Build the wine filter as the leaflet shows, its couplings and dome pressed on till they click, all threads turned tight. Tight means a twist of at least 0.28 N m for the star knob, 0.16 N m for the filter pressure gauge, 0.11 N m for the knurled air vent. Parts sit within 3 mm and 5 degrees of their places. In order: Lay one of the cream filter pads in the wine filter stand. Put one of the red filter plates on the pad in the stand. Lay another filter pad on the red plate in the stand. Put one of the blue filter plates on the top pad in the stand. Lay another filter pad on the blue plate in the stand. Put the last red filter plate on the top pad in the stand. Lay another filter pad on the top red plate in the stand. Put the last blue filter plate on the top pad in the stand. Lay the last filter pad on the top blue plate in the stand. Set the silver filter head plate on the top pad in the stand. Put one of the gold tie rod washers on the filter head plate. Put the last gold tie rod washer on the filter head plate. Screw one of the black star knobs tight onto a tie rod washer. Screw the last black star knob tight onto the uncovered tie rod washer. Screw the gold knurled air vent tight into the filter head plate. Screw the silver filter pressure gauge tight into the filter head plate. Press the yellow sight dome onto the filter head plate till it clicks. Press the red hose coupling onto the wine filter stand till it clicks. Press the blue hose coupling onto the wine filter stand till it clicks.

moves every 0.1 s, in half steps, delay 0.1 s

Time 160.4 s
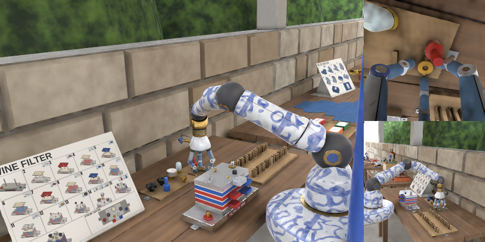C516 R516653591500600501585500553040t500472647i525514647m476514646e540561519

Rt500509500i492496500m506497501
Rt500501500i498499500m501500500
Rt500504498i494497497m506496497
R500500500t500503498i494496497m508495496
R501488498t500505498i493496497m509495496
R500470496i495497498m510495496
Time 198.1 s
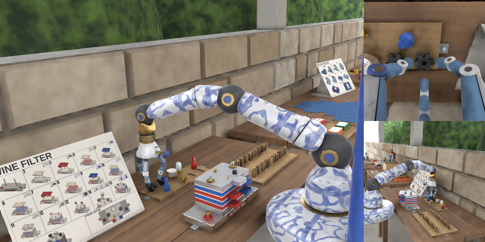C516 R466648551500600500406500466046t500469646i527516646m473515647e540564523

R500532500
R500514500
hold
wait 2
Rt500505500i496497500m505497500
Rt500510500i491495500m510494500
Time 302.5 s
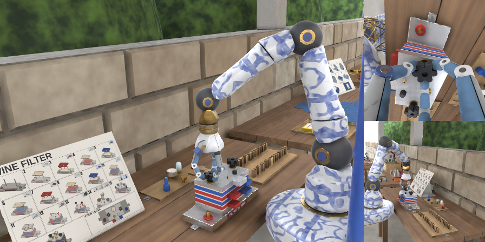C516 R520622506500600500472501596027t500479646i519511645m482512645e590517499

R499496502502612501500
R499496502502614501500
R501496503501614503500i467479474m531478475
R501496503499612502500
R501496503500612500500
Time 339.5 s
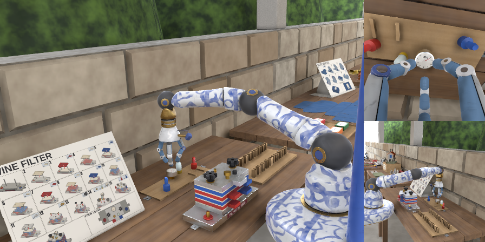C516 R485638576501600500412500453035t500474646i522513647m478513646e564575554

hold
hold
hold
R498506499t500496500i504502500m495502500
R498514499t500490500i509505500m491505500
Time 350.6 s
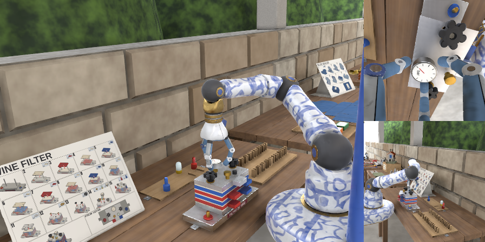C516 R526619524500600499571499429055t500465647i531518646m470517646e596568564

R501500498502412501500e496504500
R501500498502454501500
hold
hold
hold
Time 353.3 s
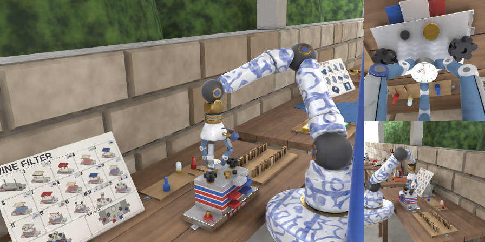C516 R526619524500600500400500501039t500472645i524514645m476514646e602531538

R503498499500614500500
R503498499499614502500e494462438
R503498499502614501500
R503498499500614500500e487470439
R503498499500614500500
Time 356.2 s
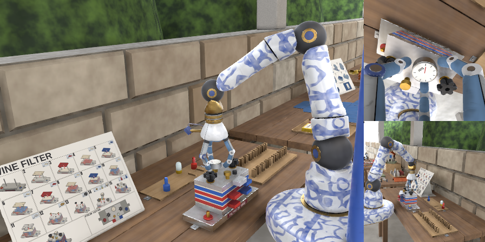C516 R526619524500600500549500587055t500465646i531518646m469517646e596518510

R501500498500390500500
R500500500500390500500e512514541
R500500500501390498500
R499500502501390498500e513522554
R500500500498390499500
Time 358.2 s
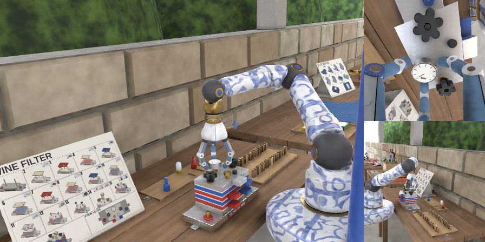C516 R526619523500600500521499402055t500465646i531518646m469517646e599556559

R500500500500390500500
R500500500502390501500e483548521
R498500499502390501500
R501500498501390498500e481548516
R501500498501412498500
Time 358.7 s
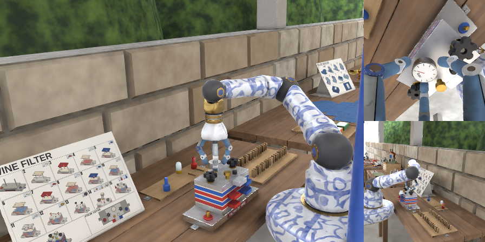C516 R526619523500600500593500464055t500465646i531518646m469517646e595569565

R500500500500454500500
hold
hold
hold
Rt500505500i496498500m505498500
Rt500510500i491495500m509495500
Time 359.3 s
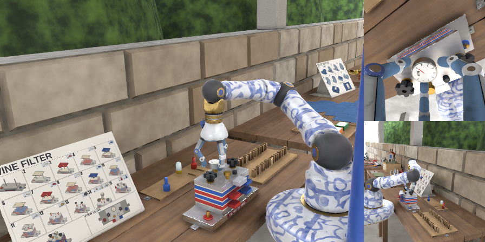C516 R526619523500600500599500483053t500466646i530517646m470517646e595571565

Rt500502499i496498499m504498499
Rt500509497i488493496m512493496
Rt500515494i481489491m519489491
Rt500520493i476486488m524486488
R500498500500524500500
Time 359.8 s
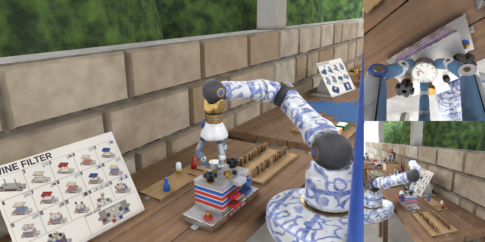C516 R526619523500600500599500483040t500472645i524514645m476514646e595571565

R500498500500566500500
R500498500500598500500e511462487
R500498500500608500500
R500498500500610500500
R500498500500612500500e515450478
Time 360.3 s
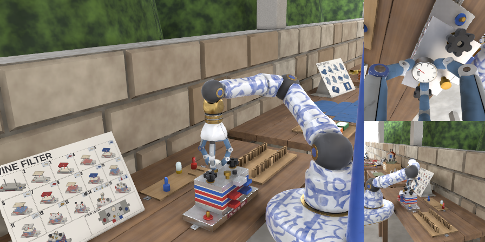C516 R526619523500600500549500413039t500472646i524514645m477514646e598561562

R502498501499612502500
R502500501499612502500
R501500498500610500500e511452472
R500498500500610500500
R502498501499610502500
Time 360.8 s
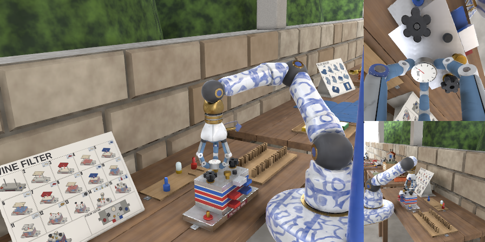C516 R526619524501600500462500407039t500472646i524514645m476514646e601548554

R503500499499610502500e511452461
R503500499499612502500
R501500498499610502500
R501500498500610500500e502452451
R501500498499610502500
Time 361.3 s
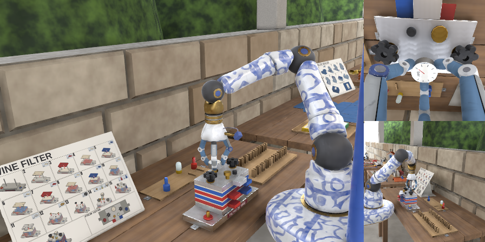C516 R526619523501600500400501491039t500472646i524514645m476514646e602535542

R503500499499610502500
R503500499499610502500e496458443
R500500500500610500500
R500500500500610500500e491464441
R501500498502612501500
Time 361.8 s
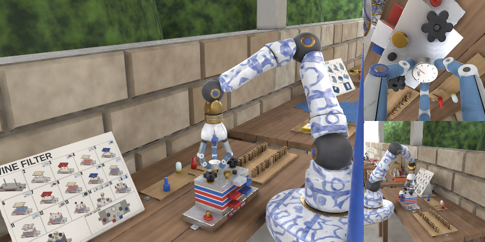C516 R526619523501600500437501578039t500473646i524514645m476514646e600524527

R503500499501612503500e490472443
R503500499501610503500
R502500501500610500500
R500500500500610500500e487486456
R502500501500610500500
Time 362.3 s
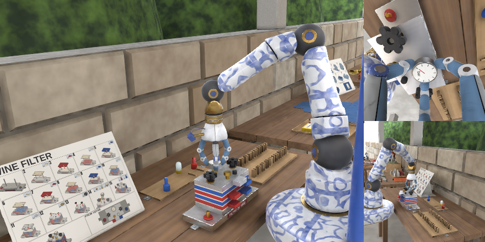C516 R526619523500600499522501597039t500473646i524514646m477514646e597519514

R502500501502610501500
R503500499502610501500
R503500499500586500500e496496483
R502500501500544500500
hold
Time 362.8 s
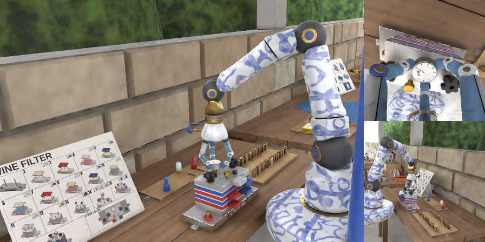C516 R526619523500600499585501553039t500472646i524514646m477514646e596517508

Rt500518492i476488488m523488488
R502500501501500498500
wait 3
Rt500509497i487494495m512493495
Rt500501500i499500500m501500500
Rt500499500i501500500m499500500
Rt500499500i501501500m499501500
Rt500499500i501501500m499501500
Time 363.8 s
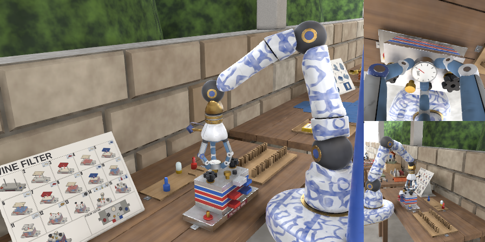C516 R526619523500600500585500553045t500469646i527515646m475515646e596517508

Rt500498500i502502500m498502500
Rt500497500i503502500m497502500
Rt500497500
Rm497502500
Ri501501500
R500498500500476500500t500499500i501501500m498501500
R500498500500432500500
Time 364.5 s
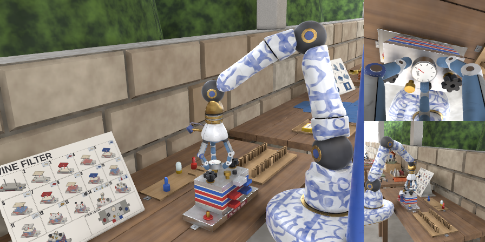C516 R526619523500600500582500558053t500466646i530517646m471517646e596517508

R500500500500400500500m499500500e508506524
R500500500500388500500
R500500500498388499500i501500500e511512539
R500500500499388497500
R500500500501388498500e513518550
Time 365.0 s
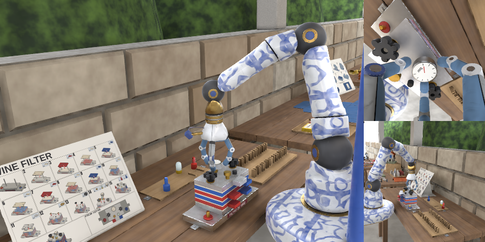C516 R526619523500600500510500599054t500465646i530517646m470517646e598519516

R500500500500386500500
R500500500500386500500
R500500500498388499500e512530563
R498500499500388500500
R499500502500390500500e508542568
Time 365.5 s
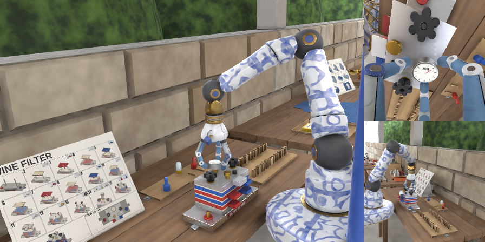C516 R526619523500600500421500561054t500465646i531517646m470517646e602526531

R500500500501388498500
R500500500501388498500
R500500500501388498500e499550558
R501500498501388498500
R500500500500388500500
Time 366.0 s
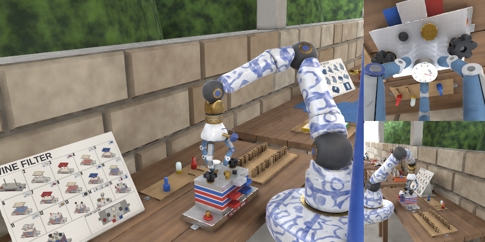C516 R526619523500600500406500466054t500465646i531517646m470517646e602538546

R498500499500388500500e495554547
R500500500501388498500
R500500500501388498500e487556540
R501500498501388498500
R500500500501388498500
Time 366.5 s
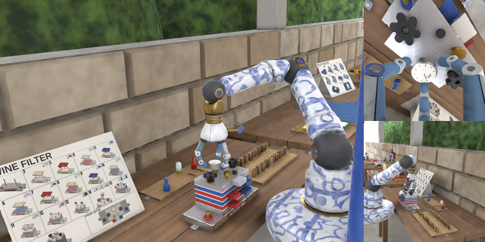C516 R526619523500600500478500402054t500465646i531517646m470517646e600552557

R500500500501388498500e485552528
R500500500500386500500
R500500500500388500500
R501500498500388500500e482548519
R499500497501412498500
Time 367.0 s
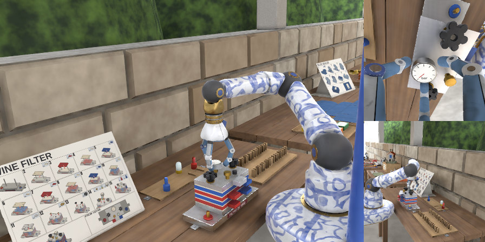C516 R526619523500600500571500430054t500465646i531517646m470517646e597565563

R500500500500454500500
R500500500
hold
hold
Rt500505500i496498500m504498500
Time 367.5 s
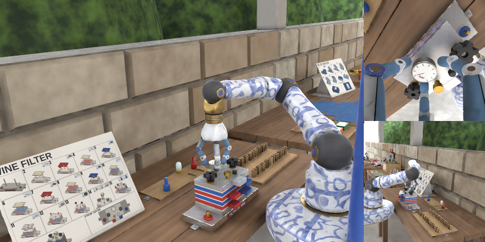C516 R526619523500600499589500454054t500465646i531517646m470517646e596568564

Rt500510500i491495500m509495500
Rt500502499i496498499m504498499
Rt500508497i488494496m512493496
Rt500515494i481489491m519489491
Rt500520492i476486488m523486488
R500498500500522500500t500518493
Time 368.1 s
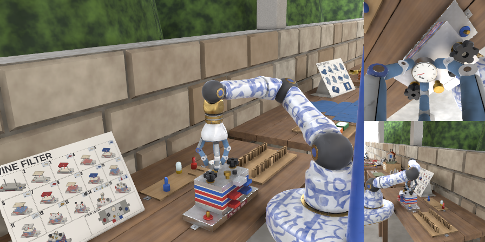C516 R526619523500600499589500454040t500472645i525514645m476514645e596568564

R500498500500564500500e506474490
R500498500500598500500
R500498500500610500500e514452480
R500498500500610500500
R500498500500610500500e514452475
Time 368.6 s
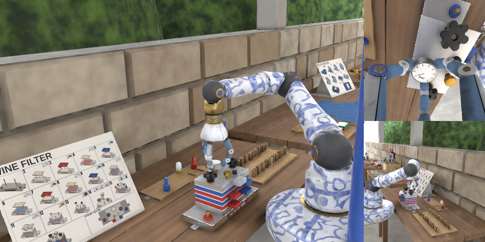C516 R526619523500600500539500408039t500472645i524513645m477514645e599557560

R502498501500610500500
R502498501499610502500e512452470
R503498499499610502500
R503498499500610500500
R500500500500610500500e505450459
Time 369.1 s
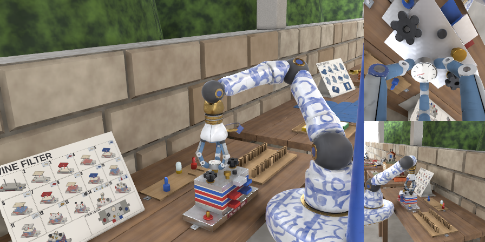C516 R526620523500600500445500417039t500472645i524513645m476514645e601544551

R502498501500610500500
R502498501499610502500
R503500499499610502500e502454449
R503498499499610502500
R503498499500610500500e496458445
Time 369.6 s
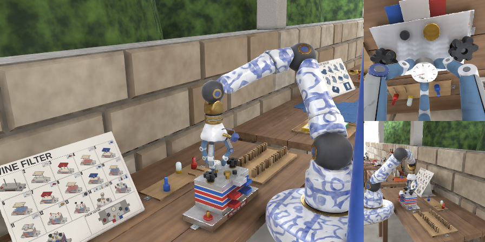C516 R526620523500600500400500510039t500473645i524514645m476514645e602532539

R503500499500610500500
R503500499500610500500
R503498499500610500500e492464439
R503498499502610501500
R503500499502610501500e489474444
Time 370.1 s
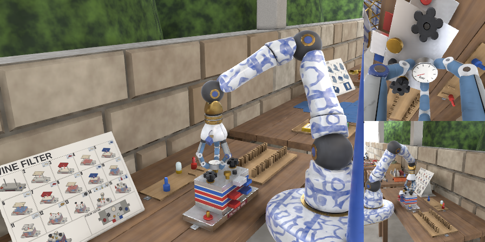C516 R526620523500600500454501589039t500473645i525513645m477514645e600522523

R503500499502610501500
R502498501499610502500
R503498499500610500500m521485488e489486457
R503500499500610500500
R503500499500610500500
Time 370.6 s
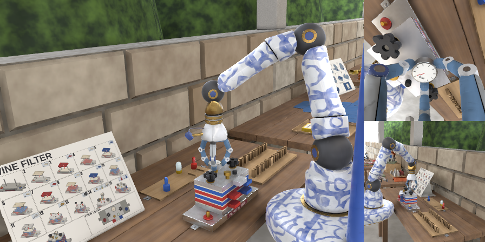C516 R526620523500600499539500592039t500472645i525513645m477514645e596518512

R503498499502588501500
R500498500500544500500i475490488m518484489
R500498500500514500500
Ri473492488m516482489
hold
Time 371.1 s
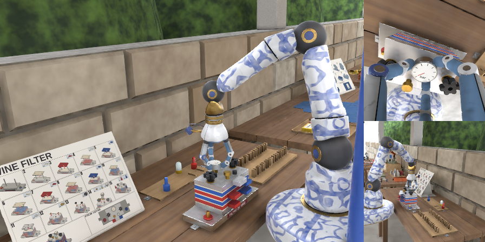C516 R526620523500600499578501562039t500472645i527510645m479516645e596517508

Rt500509497i486496495m509491496
Rt500499500i500499500m501500500
Ri501500500m499500500
Rt500499500i501501500m499500500
Rt500499500i501501500m498500500
Rt500498500i502502500m498501500
Rt500497500i502502500m497501500
hold
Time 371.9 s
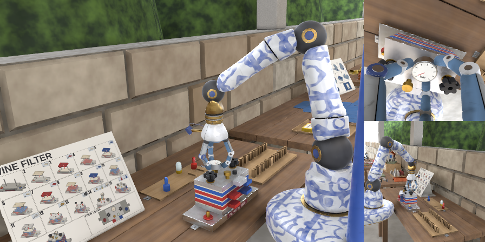C516 R526619523500600500579500562048t500467646i531513646m476518646e596517508

Rt500498500i501503500m495501500
Rt500498500i500504500m495500500
R500494500t500498501m496500501
R500482500m497500501
R498464506i500501501e510496491
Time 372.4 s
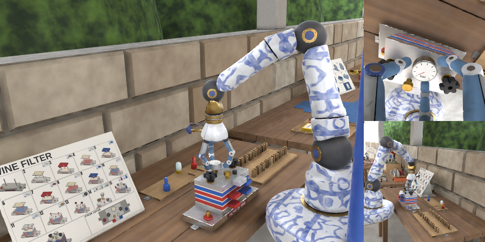C516 R526618523500600500579500562054t500465647i531517646m470518647e596517507

R495450513
R483450534
R467464564
R454488591501496498500
R447512604501490498500i500501500
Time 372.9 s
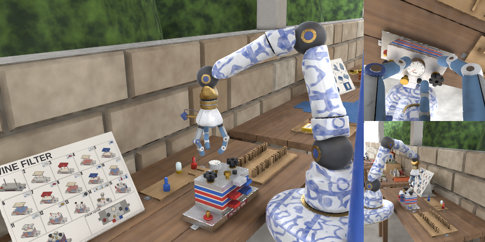C516 R518609538501600499577500563055t500465647i531517647m470518647e594520515

R445530603500486500500e455558600
R446542606502482501500e453566593
R448546606502478501500e451570582
R447548604502476501500e449574570
R448548602501478503500e446580563
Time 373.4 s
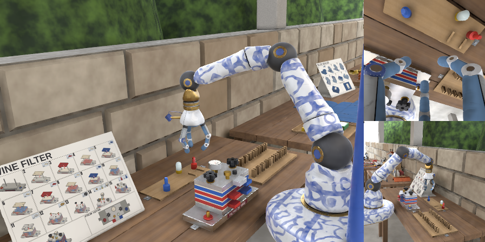C516 R505619565501600499565500576055t500465647i531518647m470518647e581537538

R448550602503478503500e443586553
R448554600504480501500e440594545
R451558593502482501500
R463558574502488501500
R478552545
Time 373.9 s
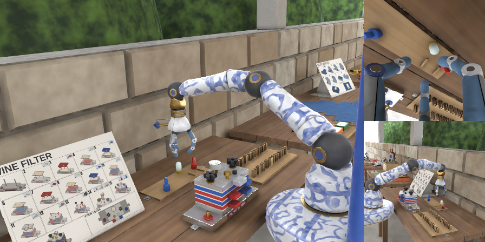C516 R493634587501600499554501584055t500465647i531518647m470518647e565561549

R489536522
hold
hold
hold
hold
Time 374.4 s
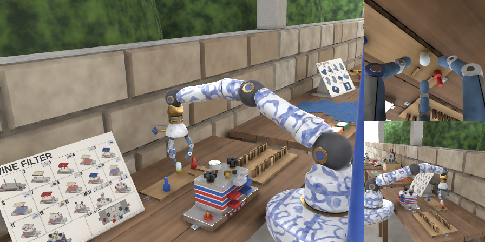C516 R492637589501600500554500584055t500465647i531518647m470518647e563565550

R500512500
R498528499502498501500
R497542501
R499546502
R500538500499500502500
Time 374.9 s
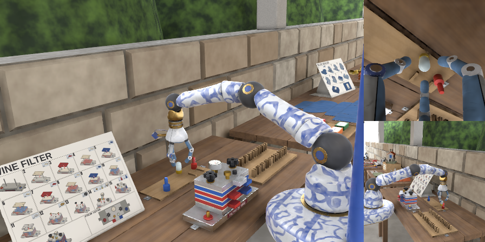C516 R492645589500600501553499585055t500465647i531518647m470518647e563568551

R501526498
hold
hold
hold
R500500500t500503500i497498500m502498500
Rt500509500i492495500m507495500
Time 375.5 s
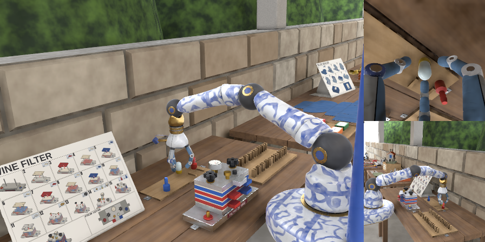C516 R492648589500600500553500585054t500465647i531518647m470518647e563568551

Rt500513500i489494500m510493500
Rt500513500i489493500m511494500
Rt500513500i488493500m511494500
Rt500506500i494497500m510495500
Rt500506499i494497499m505497499
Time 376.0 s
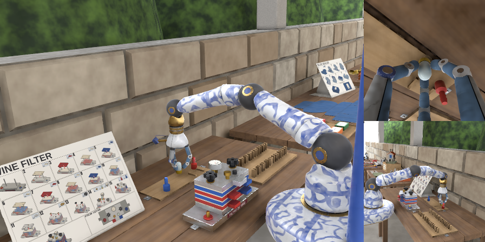C516 R492648589500600500553500585021t500482647i517509648m484510648e563569551

Rt500506497i491495496m507496496
Rt500518490i477487485m521488486
Rt500526483i467481474m532482475
R500496500t500527483i467481473m532481474
R500486500i467481473m532481474
